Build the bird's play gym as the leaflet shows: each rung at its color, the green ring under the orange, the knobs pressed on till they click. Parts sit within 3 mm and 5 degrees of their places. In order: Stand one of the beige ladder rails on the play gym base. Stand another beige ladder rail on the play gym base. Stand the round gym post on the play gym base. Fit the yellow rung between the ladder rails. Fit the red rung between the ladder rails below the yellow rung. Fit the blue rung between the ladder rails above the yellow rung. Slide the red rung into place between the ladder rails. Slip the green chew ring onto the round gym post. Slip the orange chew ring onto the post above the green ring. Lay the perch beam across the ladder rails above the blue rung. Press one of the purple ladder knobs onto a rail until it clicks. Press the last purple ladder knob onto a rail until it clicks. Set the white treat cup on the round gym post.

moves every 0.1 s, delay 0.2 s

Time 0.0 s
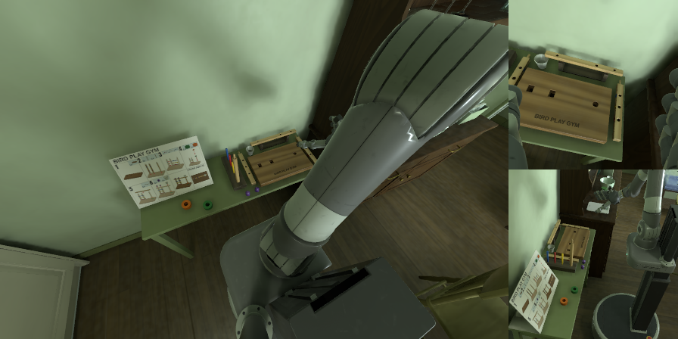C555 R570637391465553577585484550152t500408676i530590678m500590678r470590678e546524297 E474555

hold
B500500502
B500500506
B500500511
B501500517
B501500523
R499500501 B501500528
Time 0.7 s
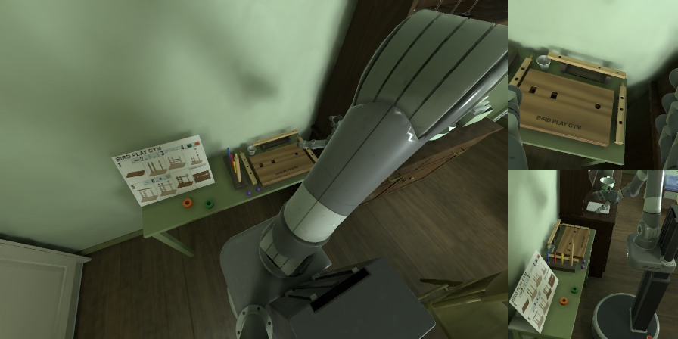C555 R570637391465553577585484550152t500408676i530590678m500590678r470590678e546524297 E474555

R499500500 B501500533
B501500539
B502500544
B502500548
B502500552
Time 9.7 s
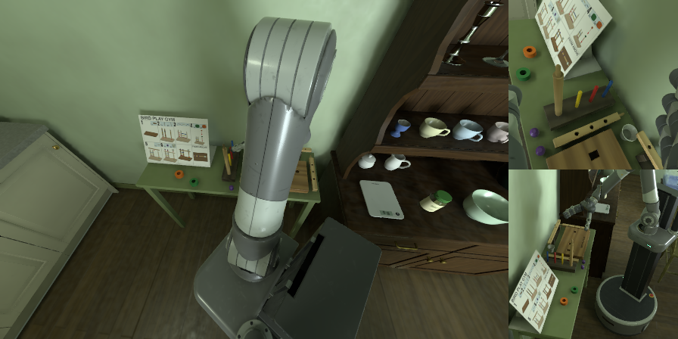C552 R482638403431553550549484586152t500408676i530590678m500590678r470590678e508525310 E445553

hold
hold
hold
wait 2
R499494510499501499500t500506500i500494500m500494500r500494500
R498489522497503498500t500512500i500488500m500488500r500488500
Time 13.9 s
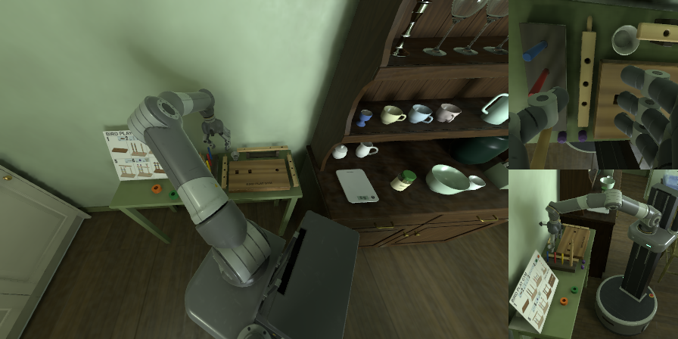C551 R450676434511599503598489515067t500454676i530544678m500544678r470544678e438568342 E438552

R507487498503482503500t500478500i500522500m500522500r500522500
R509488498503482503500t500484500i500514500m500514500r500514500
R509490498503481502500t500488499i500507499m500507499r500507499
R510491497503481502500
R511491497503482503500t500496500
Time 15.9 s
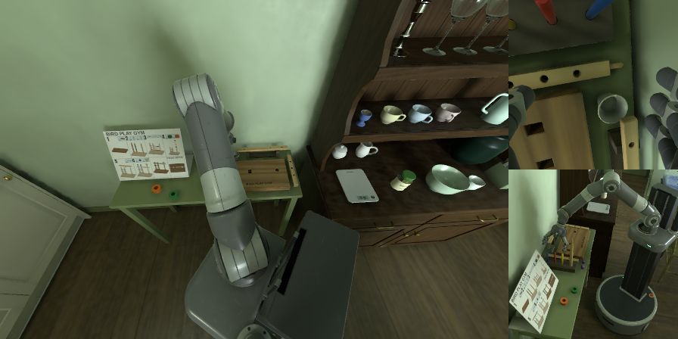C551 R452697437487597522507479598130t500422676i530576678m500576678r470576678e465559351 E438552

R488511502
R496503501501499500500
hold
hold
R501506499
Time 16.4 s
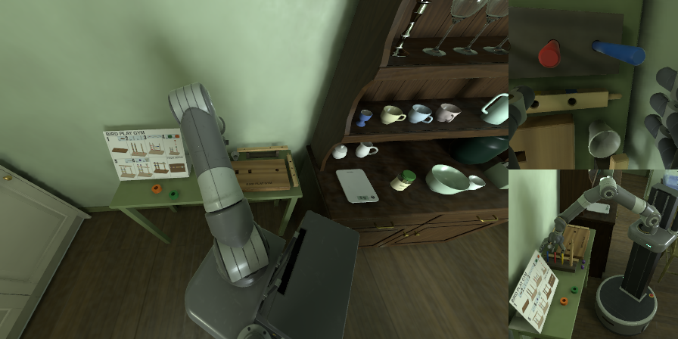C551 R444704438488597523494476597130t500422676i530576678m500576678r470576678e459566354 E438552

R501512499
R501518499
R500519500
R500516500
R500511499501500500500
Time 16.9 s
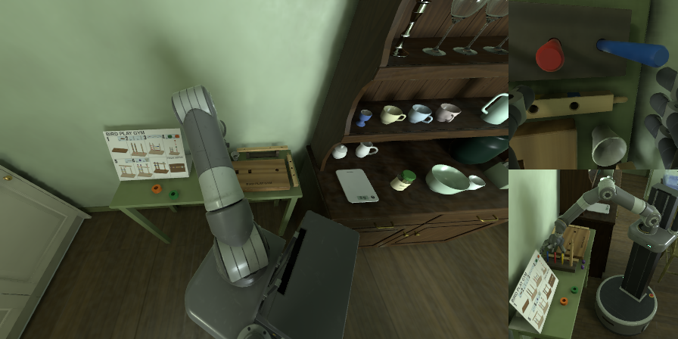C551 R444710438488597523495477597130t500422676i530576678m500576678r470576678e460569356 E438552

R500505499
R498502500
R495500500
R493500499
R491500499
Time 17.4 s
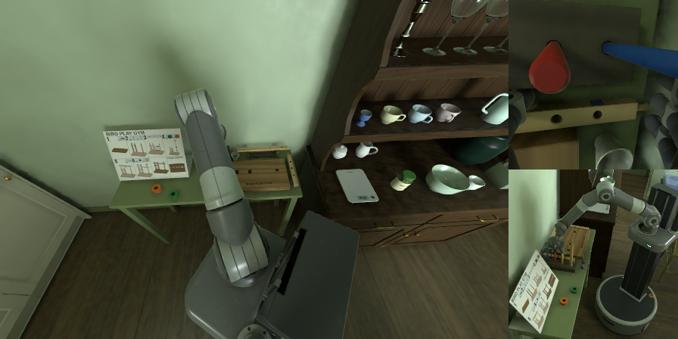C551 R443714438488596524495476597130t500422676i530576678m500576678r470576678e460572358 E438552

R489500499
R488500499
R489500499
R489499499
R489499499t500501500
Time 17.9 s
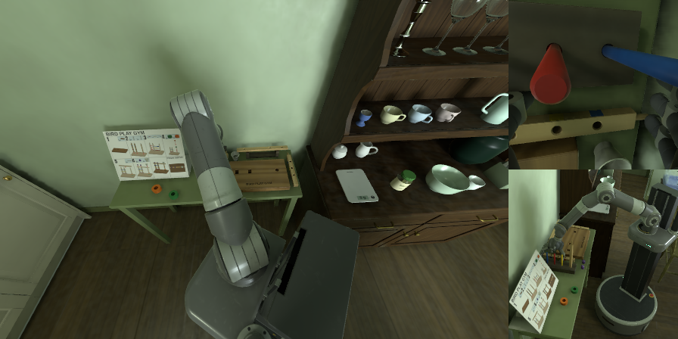C551 R439714438488596523494476597130t500422676i530576678m500576678r470576678e456573357 E438552

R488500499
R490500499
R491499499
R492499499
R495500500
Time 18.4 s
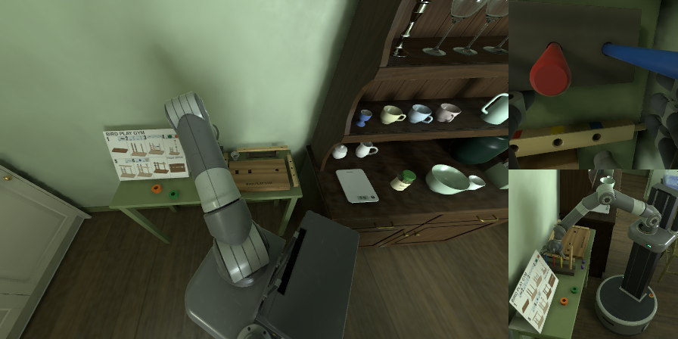C551 R434714437488596523494476597129t500423676i530576678m500576678r470576678e454574356 E438552

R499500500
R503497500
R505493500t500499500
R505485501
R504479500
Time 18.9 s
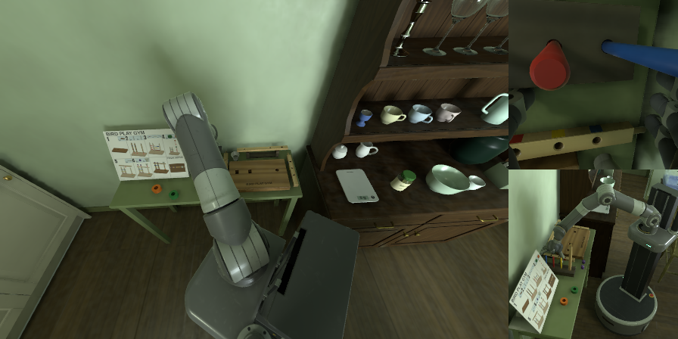C551 R433713437488596524494476597129t500423676i530576678m500576678r470576678e453573355 E438552

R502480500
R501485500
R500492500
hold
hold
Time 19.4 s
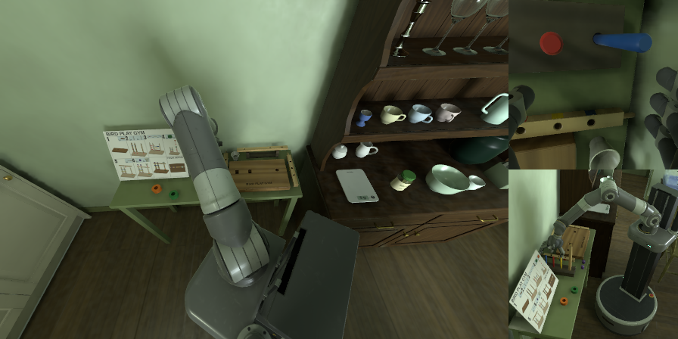C551 R435704437488596524495475597130t500422676i530576678m500576678r470576678e454567352 E438552

hold
R498485497499502498500t500509500i500491500m500491500r500491500
R497470493499506497500t500512500i500487500m500487500r500487500
R497461489499511496500t500511500i500487500m500487500r500487500
R500462488499516496500t500507500i500487500m500487500r500487500
R502469492498518498500t500505500i500487500m500487500r500487500
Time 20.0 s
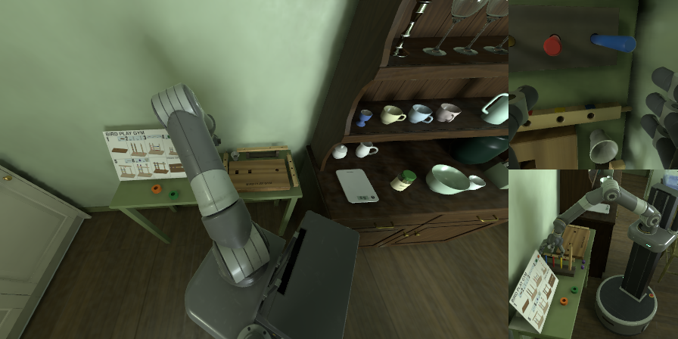C552 R434698436491597523498476597117t500428676i530568678m500568678r470568678e451564347 E438552

R505477494498519500500t500505500i500487500m500487500r500487500
R508484497498519502500t500508500i500487500m500487500r500487500
R509488499498518503500t500510500i500488500m500488500r500488500
R510491501498518504500t500511500i500488500m500488500r500488500
R510494501499518504500t500511500i500488500m500488500r500488500
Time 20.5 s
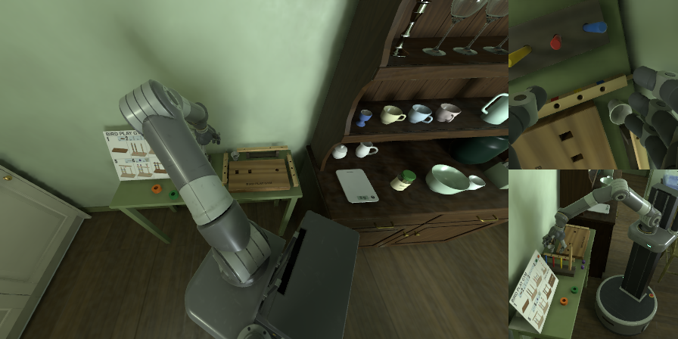C551 R436682432499598522530479593088t500437676i530549678m500549678r470549678e443557336 E438552

R512496502499518504500t500511500i500488500m500488500r500488500
R512497502498517505500t500512500i500495500m500495500r500495500
R512499503498517506500t500512500i500495500m500495500r500495500
R512501504498517506500t500512500
R511504503498517506500t500512500
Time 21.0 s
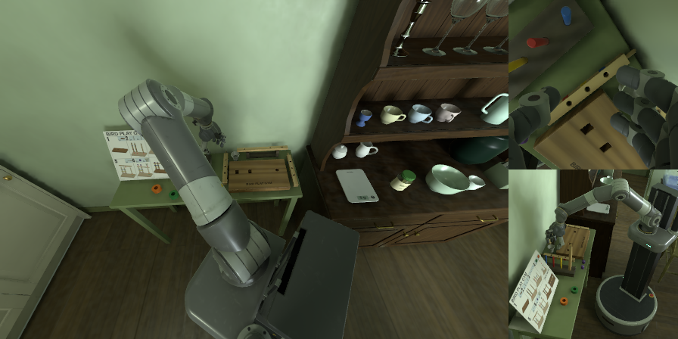C551 R443679433498598519564487576054t500454676i530532678m500532678r470532678e444557337 E438552

R512507504497517507500t500506499i500497500m500497500r500497500
R511512505497517508500i500500501m500500501r500500501
R509516505497517508500t500506499i500498500m500498500r500498500
R505520504498516508500t500513496i500494498m500494498r500494498
R501524503499516507500t500501500i500499499m500499499r500499499
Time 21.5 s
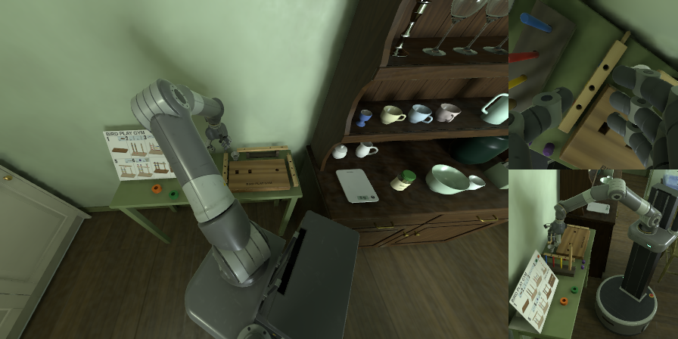C551 R448682434491598516584499554040t500466676i530529678m500529678r470529678e447559342 E438552

R497524501499517506500t500498501i500502500m500502500r500502500e494514507
R494523499500518505500i500504501m500504501r500504501
R491527498500518504500
R492532498500516503500
R495531499501510501500
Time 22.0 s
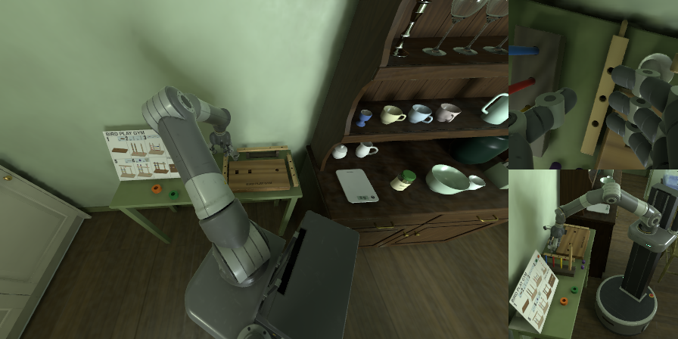C552 R448695436484597517596511524036t500469675i530528677m500528677r470528677e446567347 E438552

R497525499501505500500
R499513499
hold
hold
hold
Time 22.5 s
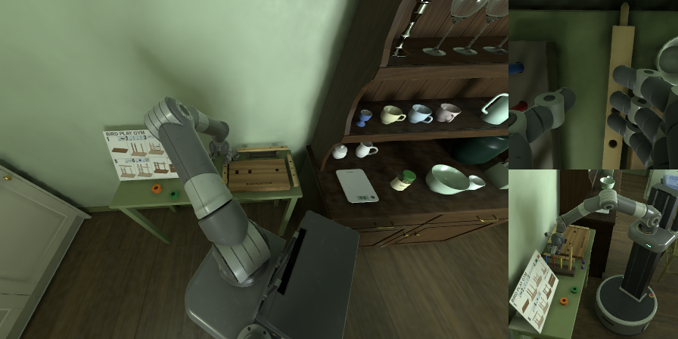C551 R445709435485597520599514507037t500468676i530529678m500529678r470529678e443575350 E438552

hold
hold
R500505499
R500511499
R500514500
R500513500
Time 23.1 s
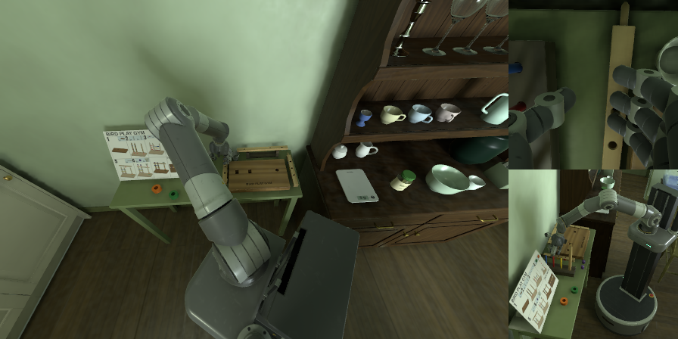C551 R445710435485597520599514507037t500468676i530529678m500529678r470529678e443575350 E438552

R500509500500500501500
R499503500500500502500
R494501500500500504500
R490500499500500506500r500502501
R486500499500500508500r500502501
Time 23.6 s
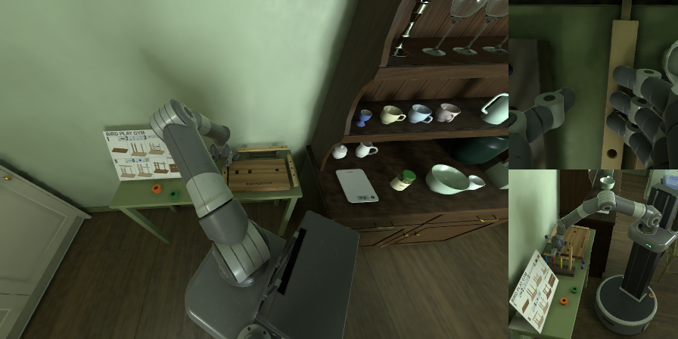C551 R445714435484597520599515507037t500468676i530529678m500529678r470528677e443578352 E438552

R485500499500500509500r500501501
R485500499500500509500r500500501
R486501499499500509500r500499501
R490501499r500498501
R494501499500500503500r500499500
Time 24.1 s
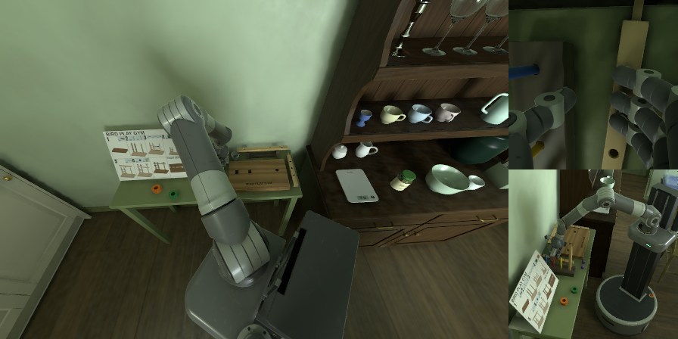C551 R439713435471594519596528507037t500468676i530529678m500529678r470532678e449576355 E438552

R497496500499500500500t500503500i500499500m500499500r500498500
R501492501498500497500t500508498i500496499m500496499r500496499
R505492505496499492500t500512497i500494499m500494499r500494498
R508496506493499487500t500498501i500501501m500501501r500499500
R509500507491499484500i500503501m500503501
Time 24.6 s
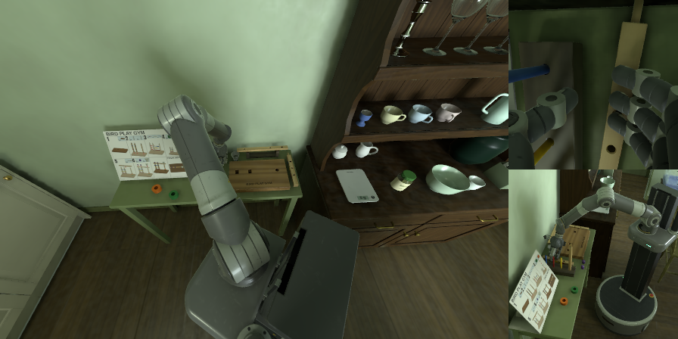C551 R438711435472595516596528506031t500473675i530527677m500527677r470528678e449576354 E438552

R509502507491498484500
R508502505493498487500i500501500
R506502504496499491500
R503501502498500495500
hold
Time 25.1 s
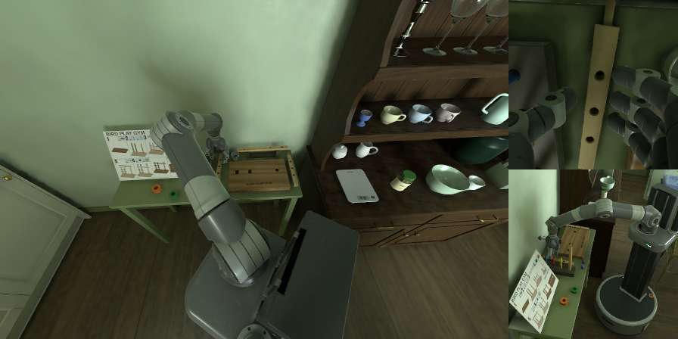C551 R443711438498600501600502507036t500470676i530528678m500529678r470528678e438590354 E438552

hold
hold
R505486493500502500500
R510473486500504499500
R509470487501504499500
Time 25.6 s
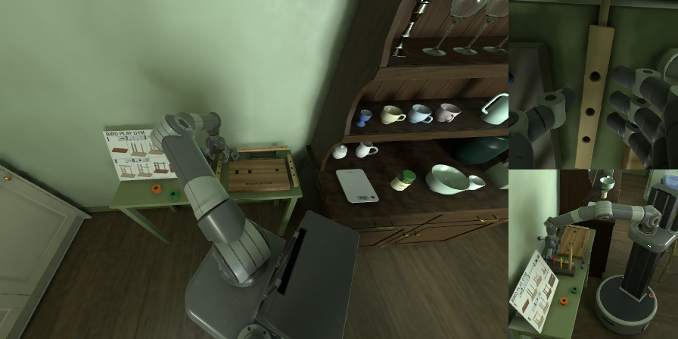C552 R444711438500600500600500507036t500469676i530528678m500529678r470528678e438591354 E438552

R504479494502503499500
R496499507500502499500
R490517514498502500500
R492528512498501501500
R496527506
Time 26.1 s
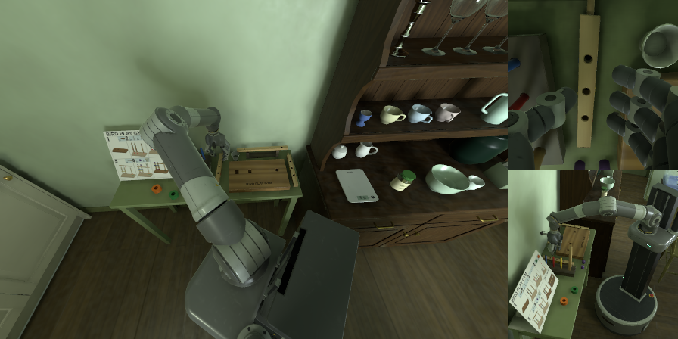C551 R445702436501600501600499500036t500469676i530528678m500529678r470528678e436582349 E438552

R500516501
hold
R500500500500500500500
hold
hold
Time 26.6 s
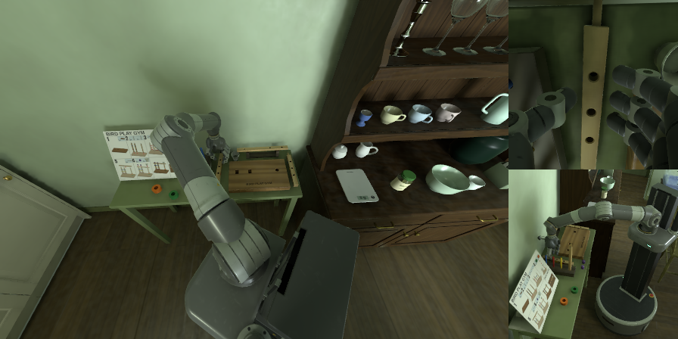C551 R444711438500600500600500500036t500469676i530528678m500529678r470528678e437592354 E438552

R500509500
R500518500
R500521500
R500516501
R500509500
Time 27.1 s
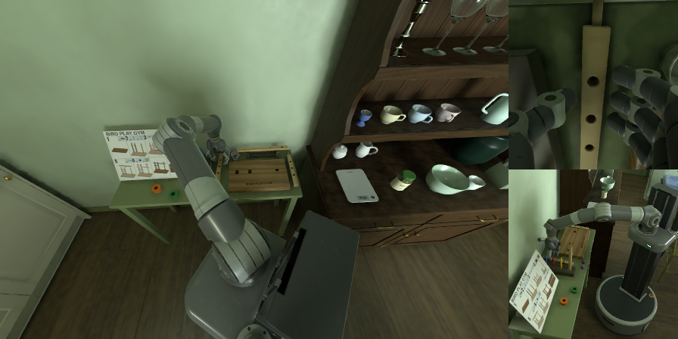C552 R444717438500600500600500500036t500469676i530528678m500529678r470528678e437594355 E438552

hold
hold
Rt500505500i500496500m500496500r500496500
Rt500506500i500495500m500495500r500495500
Ri500495500m500495500r500495500
Rt500506500i500495500m500495500r500495500
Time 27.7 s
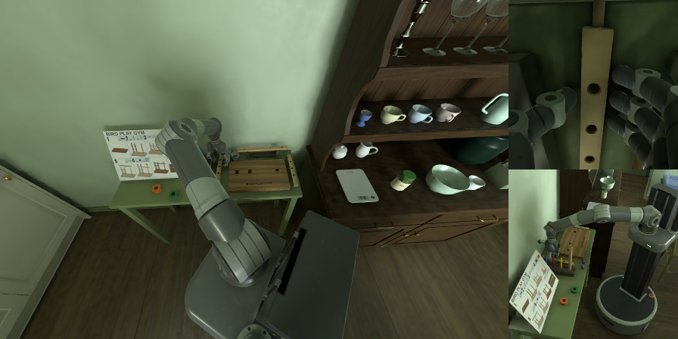C551 R443720439500600500600500500035t500470676i530528678m500528678r470527678e437597356 E438552

Rt500502500i500495500m500495500r500495500
Ri500499500m500499500r500499500
Rt500511496i500496498m500496498r500496498
Rt500521492i500491497m500491497r500491497
R500498500t500527488i500487495m500487495r500487495
R500488500i500486495
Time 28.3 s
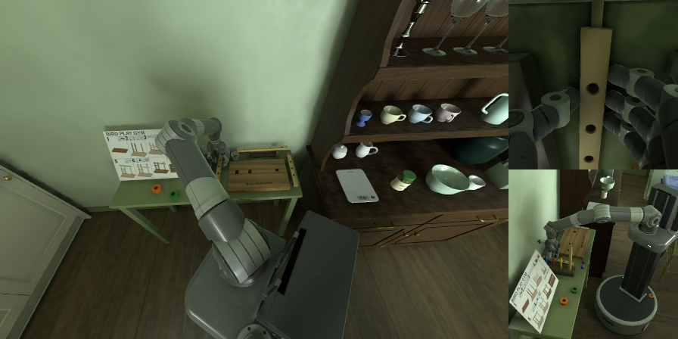C551 R443720439500600500600500500024t500475676i530523678m500523678r470522678e437597356 E438552

R500477500m500486495r500486495
R500472500
R500473500
R500483499500500500500
hold
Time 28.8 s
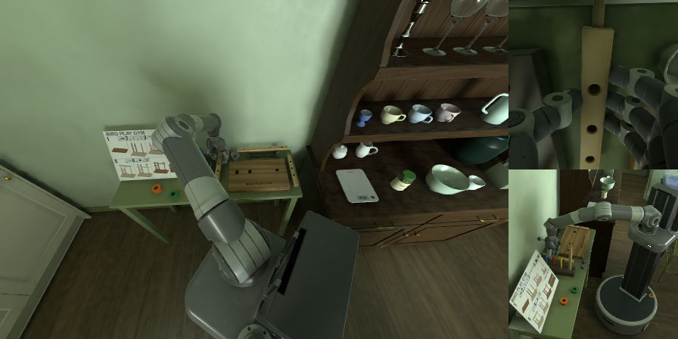C551 R443712439500600500600500500022t500477675i530522678m500522678r470522678e437592354 E438552

R500500500
R500500501
R501498500
R502487495503497503500
R502476491506494507500
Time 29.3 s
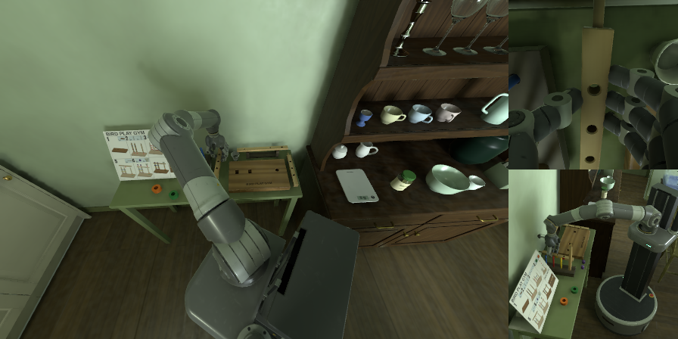C552 R444707438500600500600500500022t500477675i530522678m500522678r470522678e437589353 E438552

R504469486508491510500
R506468484509489511500
R506468484510489512500
R507468484510489512500
R507468485510489512500
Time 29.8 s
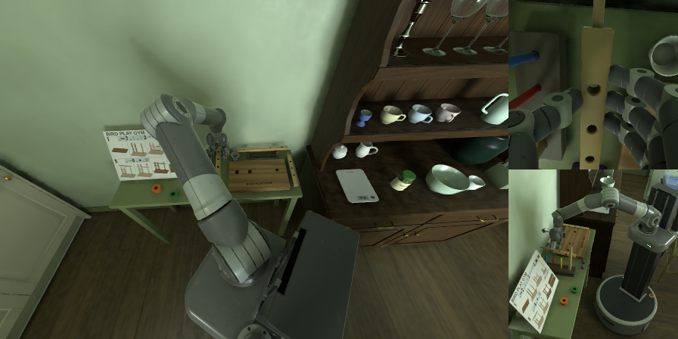C551 R445695434486598511598513513022t500477675i530522678m500522678r470522678e444569347 E438552

R508467486510489512500e541465487
R511467487510488511500
R513467488510488511500
R516470491510488512500
R518474493510488512500
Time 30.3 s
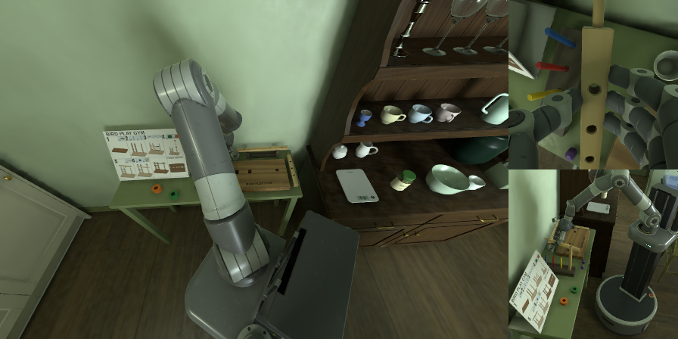C551 R449677426461589525588528538022t500477675i530522678m500522678r470522678e466546339 E438552

R518481493510487511500
R517486493510487511500
R517491494510488512500
R517495495510488512500
R516497495510488512500
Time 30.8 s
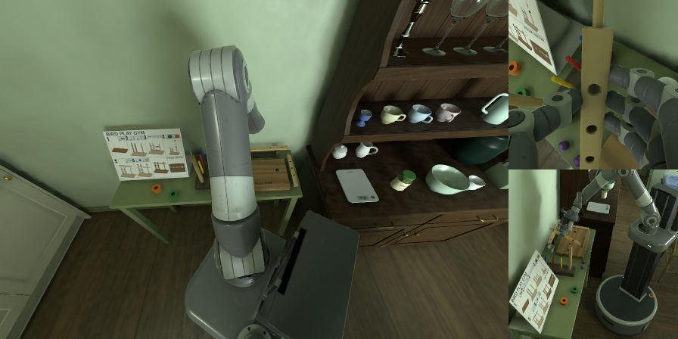C551 R458663421436571530568535565022t500477675i530522678m500522678r470522678e489541338 E438552

R515499495510488512500
R514501495511489512500
R513502496511489512500
R512504496511489512500
R512505497511489512500
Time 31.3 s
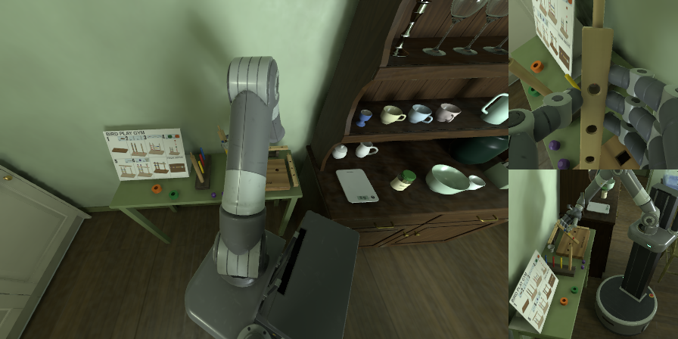C551 R466662418416549526544532584022t500477675i530522678m500522678r470522678e505550347 E438552

R511507497511489512500
R511508497511489512500
R510508497511489512500
R510509498511489512500
R509511498511489512500
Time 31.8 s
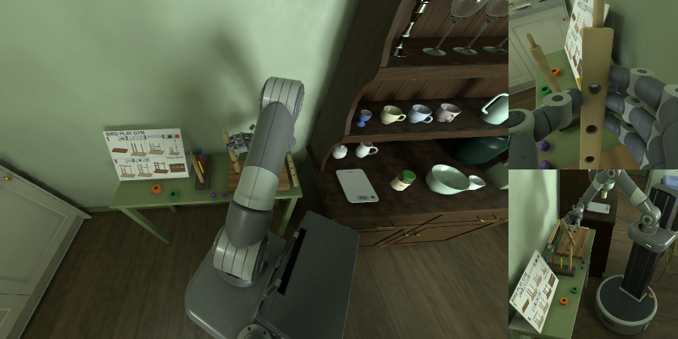C551 R471664417405526516522521595022t500477675i530522678m500522678r470522678e520563354 E438552

R508513498511489511500
R507513498509491509500
R505513499506494507500
R502508499503497505500
R501503499501499502500
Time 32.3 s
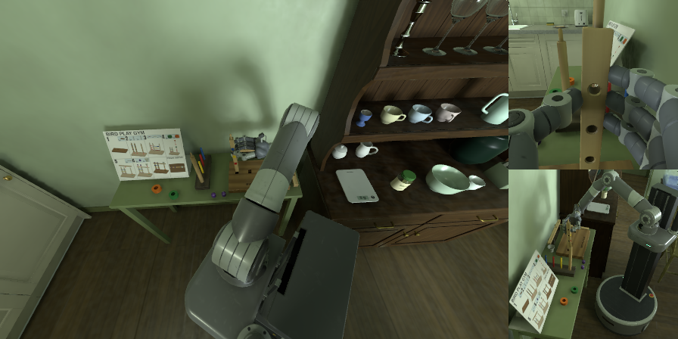C552 R476670415400505499499503600022t500477675i530522678m500522678r470522678e535586360 E438552

hold
hold
R499500500
hold
hold
R499500500t500524490i500485495r500485495
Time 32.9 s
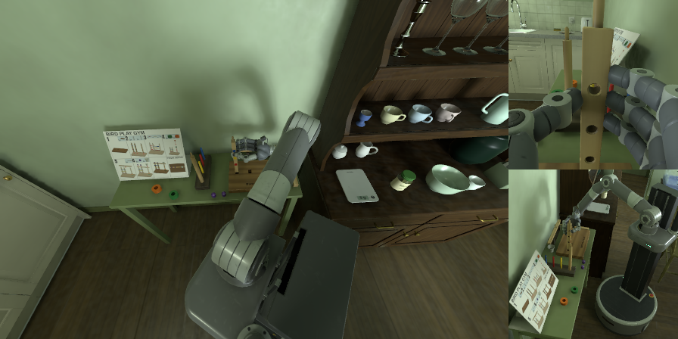C552 R477672415400500496496500600022t500477675i530522678m500522678r470522678e537592360 E438552

hold
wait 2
R500502499
R500505499501500500500
R500509499
R500512499
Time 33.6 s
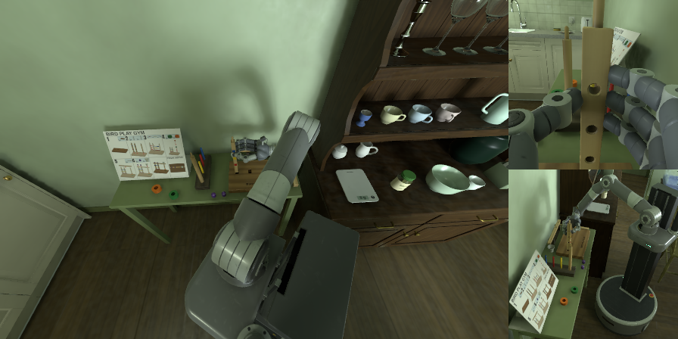C551 R477673415400500496496500600022t500477675i530522678m500522678r470522678e537592361 E438552

R500515499
R500516500
R500514500
R500510500
hold
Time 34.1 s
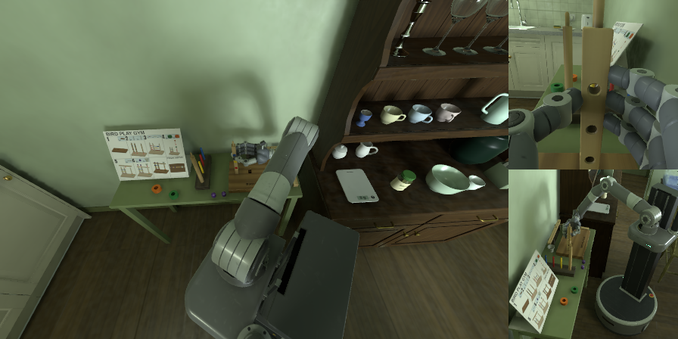C552 R477680415400500496496500600022t500477675i530522678m500522678r470522678e538598362 E438552

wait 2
R500501500t500512496i500492498m500493498r500492498
R501501500t500499500i500499500m500499500r500499500
Rt500499500i500501500m500501500r500501500
Rt500498500i500503500m500503500r500503500
R500500499t500497500i500504500m500504500r500504500
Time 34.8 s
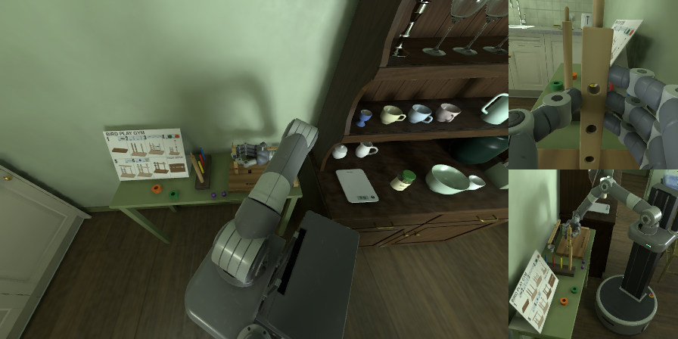C551 R477682415400500496496500600023t500476676i530523678m500523678r470523678e538600362 E438552

R502499500500501499500t500492500i500508500m500508500r500508500
R511499501497503497500t500492500
R521499501494506494500
R527500502491508492500
R528501502490509490500t500501500i500499500m500499500r500499500
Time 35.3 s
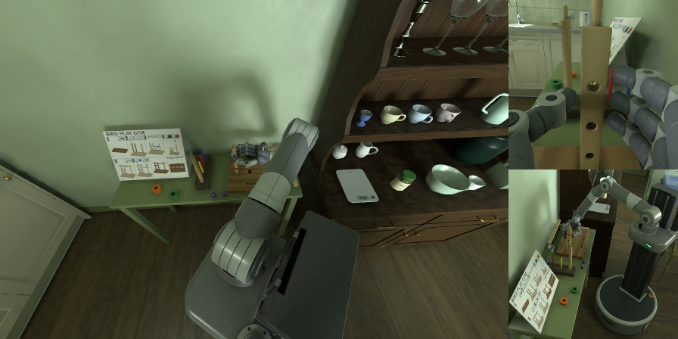C552 R479682415400502498498502600038t500469676i530530678m500530678r470530678e539598362 E438552

R527501502489510489500t500506499i500496499m500497499r500496499
R526501502489511489500t500503500i500497500m500497500r500497500
R525501502489510489500t500507498i500496499m500496499r500496499
R524501503489510489500t500499500i500499500m500499500r500499500
R523501503489510489500t500499500
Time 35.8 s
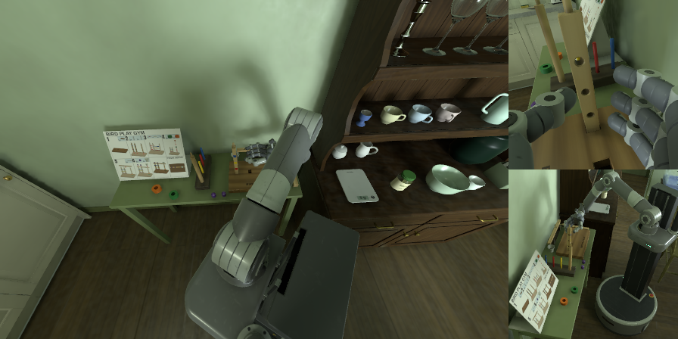C551 R494683416403522514518519597037t500470676i530529678m500530678r470529678e537585359 E438552

R522501503489510489500
R521501503488511489500
R520502504488510489500
R523502505489510489500e479487502
R528503505489510489500
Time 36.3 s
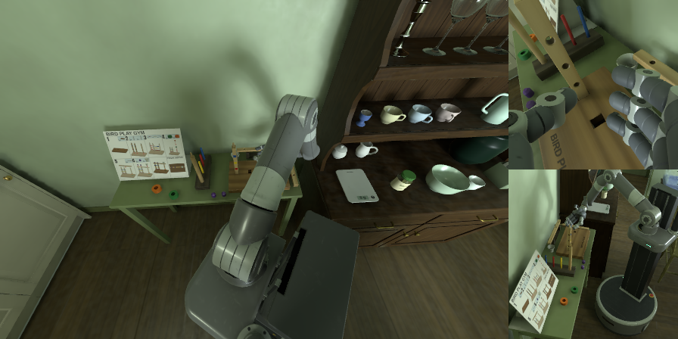C551 R507684418414545525542533585035t500470675i530528678m500528678r470528678e529573357 E438552

R532505508489510489500
R536507510489510488500
R534509512489510488500
R531510513489510488500
R528511514490510488500
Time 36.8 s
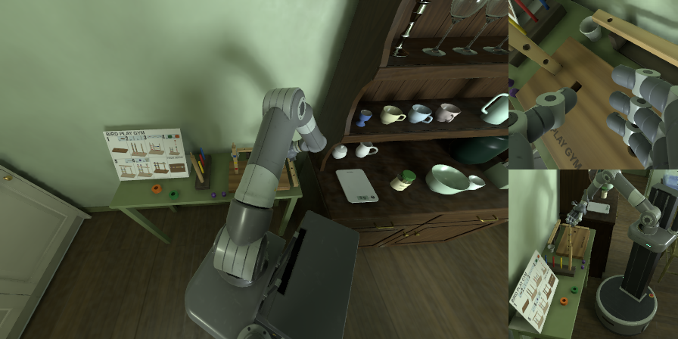C551 R524687423431567527564538567035t500470675i530528678m500528678r470528678e520570358 E438552

R526512515490510488500
R524514516489510488500
R522514517489510488500
R520515517489510488500
R520516517489510488500
